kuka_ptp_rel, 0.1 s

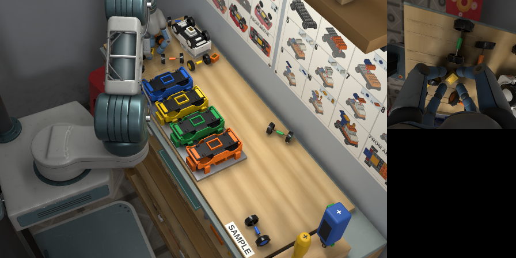R joints 23 -85 44 76 0 60 90, 435 356 44, 0 0 -100, 89 -46 0, 39, tips 0 -29 158, 29 0 158, 0 29 157, -29 0 158. Torso joints 545. Base. Camera 51 -813 1135, 26 57 -78, 91 -42 0

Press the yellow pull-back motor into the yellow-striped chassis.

PTP_REL {A1 0.00, A2 0.00, A3 0.05, A4 0.02, A5 0.00, A6 -0.06, A7 0.01}
GRIP(39.2)
